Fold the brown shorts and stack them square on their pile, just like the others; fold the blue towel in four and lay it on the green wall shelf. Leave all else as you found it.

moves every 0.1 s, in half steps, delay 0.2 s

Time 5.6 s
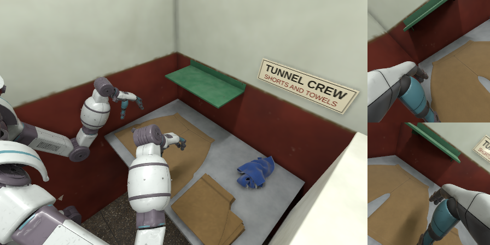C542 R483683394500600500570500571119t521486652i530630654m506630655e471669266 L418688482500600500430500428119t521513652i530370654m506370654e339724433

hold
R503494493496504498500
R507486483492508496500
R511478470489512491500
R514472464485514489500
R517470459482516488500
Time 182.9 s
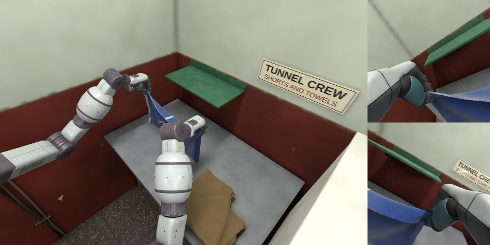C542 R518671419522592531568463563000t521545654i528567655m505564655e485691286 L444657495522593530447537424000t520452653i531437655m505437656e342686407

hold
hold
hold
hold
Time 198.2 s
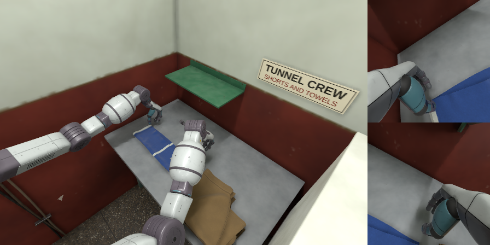C542 R525708424485599496579514560038t522529653i530587654m506587654e484679302 L447722499480596479433471432038t521471654i530413655m506413654e365671409

L512496514505500494500
L511496512504500495500
L507500507
L504500502502500499500
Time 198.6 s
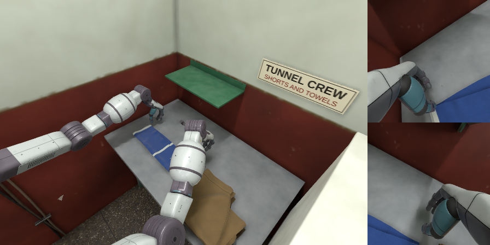C542 R525709424485599496579514560038t522529653i530587654m506587654e484679302 L450721503483597483432476431038t521471654i530413655m506413654e367669409

hold
hold
L501488502503500498500
L504478502505500497500
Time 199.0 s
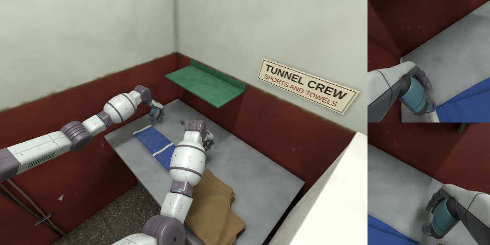C542 R525709424485599496579514560038t522529653i530587654m506587654e484679302 L451722503484597484432477431038t521471654i530413655m506413654e368668409

L504472502505498497500
L503472500504498495500
L500470497505498494500
L502468496508498494500
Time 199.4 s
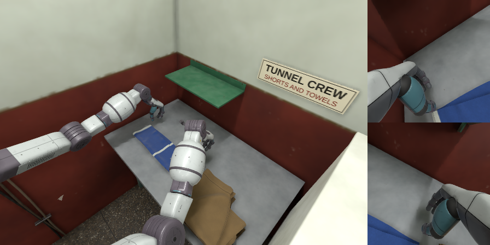C542 R525708424485599496579514560038t522529653i530587654m506587654e484679302 L451718504486598487432481430038t521471654i530413655m506413654e366670409

L503466493508498494500
L500466490505500494500
L498464487507500493500
L497464485507498493500e468520500
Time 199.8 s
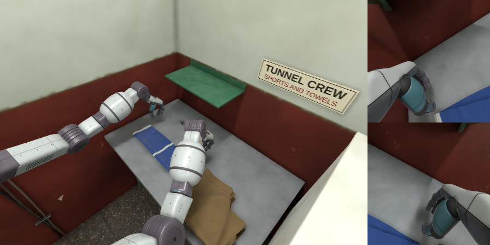C542 R525709424485599496579514560038t522529653i530587654m506587654e483679302 L452710503491599492432488428038t521471654i530413655m506413654e362674408

L495466482507498493500
L493464480509498491500
L492466474510498493500
L490464472510498493500
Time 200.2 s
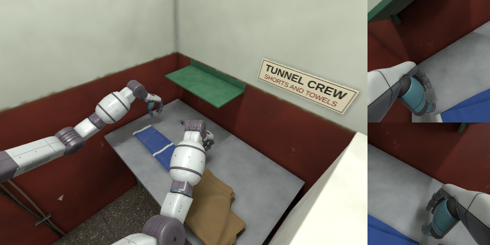C542 R525708424485599496579514560038t522529653i530587654m506587654e484679302 L451703499497600498432496427038t521471654i530413655m506413654e356678408

L489464466507498493500
L486468463507498493500
L485468462509498491500
L483470458509498491500
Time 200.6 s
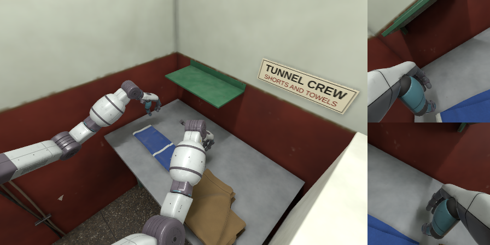C542 R525709424485599496579514560038t522529653i530587654m506587654e484679302 L449695493502600505434505425038t521471654i530413655m506413654e348685407

L482472454509498491500
L480472451509498491500
L479474449509498491500
L478476447509498491500
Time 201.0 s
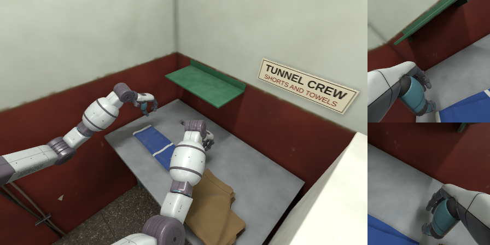C542 R525709424485599496579514560038t522529653i530587654m506587654e483679302 L446689485509599513435516425038t521471654i530413655m506413654e340692404

L477478446509498491500
L475480444510498493500
L476482441510498493500
L475484440509498491500
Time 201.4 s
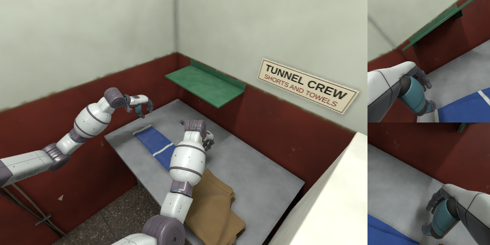C542 R525709424485599496579514560038t522529653i530587654m506587654e484679302 L442684475515597519438524425038t521471654i530413655m506413654e332699399

L475486440509500491500
L473486441510498493500
L475488440508498494500
L476490441507498493500
